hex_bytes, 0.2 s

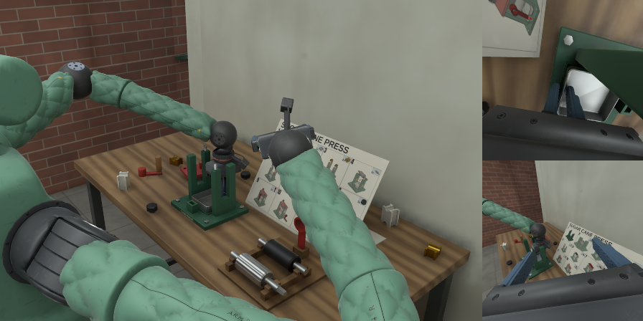R 92 411 1025, -2 22 98, 97 -22 7, 110. L -59 747 1342, -1 100 -2, -78 -2 -62, 15. Base. Camera 784, 0 42 91, 100 0 0

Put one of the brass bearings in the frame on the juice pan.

8008008008008008000008038067E3800800800DCA800800800
